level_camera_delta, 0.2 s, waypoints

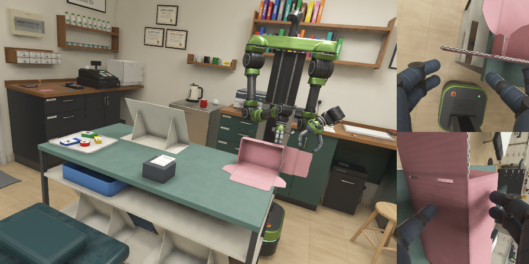R 503 435 1326, -26 58 -77, -18 -82 -55, 69, tips 0 -43 145, 12 42 147, -12 42 147. L 664 409 1299, -26 93 -27, -93 -16 33, 59, tips 0 39 145, 12 -37 146, -12 -37 147. Base. Camera 1439, 4 29 96, 99 -12 0

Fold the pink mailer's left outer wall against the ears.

R497521496500500500501t500500500i500500500m500500500 L486553499502502501501t500500500i500500500m500500500 B500500500
